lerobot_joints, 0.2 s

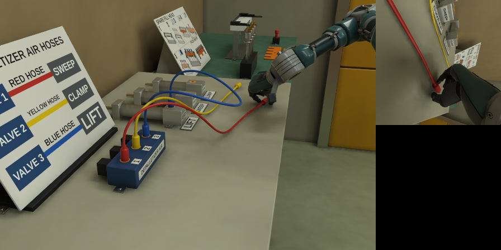R joints 99 86 -120 133 27 -92 59, 386 -420 863, -18 -59 -78, 96 -29 -1, 14, tips 15 27 124, 15 69 125, 7 43 74, -10 40 66, -22 39 59. Torso joints 622. Base. Camera 292 834 1332, 25 -88 -41, -96 -27 -1
{"j1.pos": 99.2, "j2.pos": 85.9, "j3.pos": -120.3, "j4.pos": 133.4, "j5.pos": 27.1, "j6.pos": -91.9, "j7.pos": 58.8, "grip.pos": 14, "thumb_x.pos": 14.6, "thumb_y.pos": 27.1, "thumb_z.pos": 124.3, "index_x.pos": 14.7, "index_y.pos": 68.8, "index_z.pos": 125.3, "middle_x.pos": 6.5, "middle_y.pos": 43.0, "middle_z.pos": 74.1, "ring_x.pos": -9.8, "ring_y.pos": 40.2, "ring_z.pos": 65.9, "little_x.pos": -21.5, "little_y.pos": 38.8, "little_z.pos": 59.4, "t1.pos": 622.2, "forward.pos": 0.0, "left.pos": 0.0, "turn_left.pos": 0.0}

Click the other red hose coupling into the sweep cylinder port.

{"j1.pos": 99.2, "j2.pos": 86.1, "j3.pos": -120.3, "j4.pos": 133.5, "j5.pos": 27.4, "j6.pos": -91.8, "j7.pos": 58.6, "grip.pos": 9, "thumb_x.pos": 14.6, "thumb_y.pos": 31.1, "thumb_z.pos": 124.3, "index_x.pos": 15.5, "index_y.pos": 64.5, "index_z.pos": 125.3, "middle_x.pos": 6.4, "middle_y.pos": 43.2, "middle_z.pos": 74.4, "ring_x.pos": -9.8, "ring_y.pos": 40.2, "ring_z.pos": 66.1, "little_x.pos": -21.0, "little_y.pos": 38.8, "little_z.pos": 58.6, "t1.pos": 622.2, "forward.pos": 0.0, "left.pos": -0.1, "turn_left.pos": 0.0}
